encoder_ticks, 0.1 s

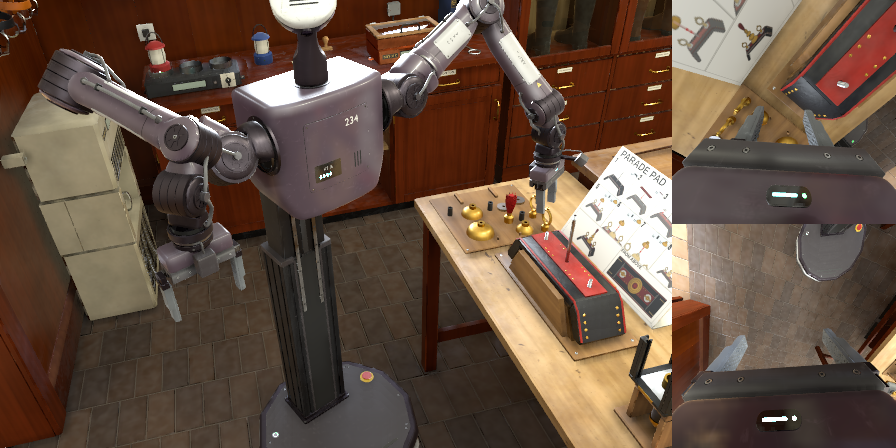R joints 28 136 -15 133 -73 42 122, 284 -393 408, 0 0 -100, 0 100 0, 110. L joints 12 119 -64 107 -30 13 -71, 255 586 157, 10 2 -99, 22 -97 0, 57. Torso joints 834. Base. Camera 1049 -622 1061, -69 45 -57, 59 81 -7
2367,3595,1877,3566,1221,2522,3438,110,2181,3405,1323,3265,1712,2198,1240,57,834,0,0,2048

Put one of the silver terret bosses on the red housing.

2367,3595,1877,3566,1221,2522,3439,110,2201,3411,1230,3228,1755,2219,1315,57,834,0,0,2048
